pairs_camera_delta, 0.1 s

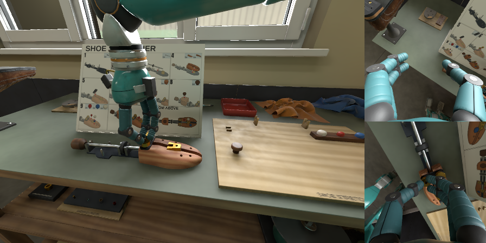R -89 33 322, 1 87 49, 42 -45 79, 4, tips 0 -11 145, 12 10 146, -12 11 146. L -395 -126 231, -23 43 87, 93 -17 33, 69, tips 0 44 145, 12 -43 147, -12 -43 147. Base. Head -7 28. Camera 253, 0 -89 -46

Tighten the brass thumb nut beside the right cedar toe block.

R: position x=+0 y=+6 z=+2 rotation rx=-0.5 ry=+24.6 rz=+12.2 grip=+2 thumb thumb_x=+0 thumb_y=+0 thumb_z=+0 index index_x=+0 index_y=+3 index_z=+2 middle middle_x=+0 middle_y=+0 middle_z=+1 | L: position x=+0 y=-1 z=+0 grip=+1 index index_x=+0 index_y=+0 index_z=+0 middle middle_x=+0 middle_y=+0 middle_z=+0 | head pan=+0.1 tilt=+0.0
